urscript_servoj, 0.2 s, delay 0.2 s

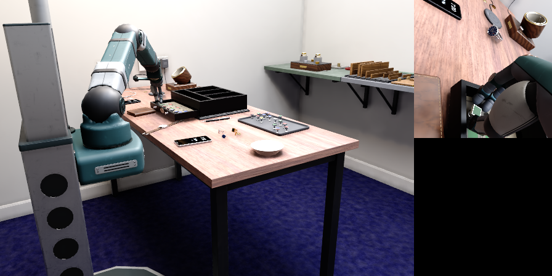R joints -61 54 63 24 -4, 415 665 46, 6 3 -100, 43 90 5, 18, tips 15 30 124, 22 63 126, 4 63 126. Torso joints 469. Base. Camera -80 -1011 419, 39 87 -31, 91 -42 -3
servoj([-1.0640, 0.9389, 1.0926, 0.4130, -0.0703])
rq_move(208)
set_thumb([0.015, 0.030, 0.124])
set_index([0.022, 0.063, 0.126])
set_middle([0.004, 0.063, 0.126])
set_torso([0.469])
set_base([0.000, 0.000, 0.0000])

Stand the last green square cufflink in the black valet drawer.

servoj([-1.0594, 0.8990, 1.1158, 0.4300, -0.0707])
rq_move(180)
set_thumb([0.015, 0.023, 0.124])
set_index([0.022, 0.067, 0.125])
set_middle([0.004, 0.066, 0.125])
set_base([0.000, 0.000, -0.0001])
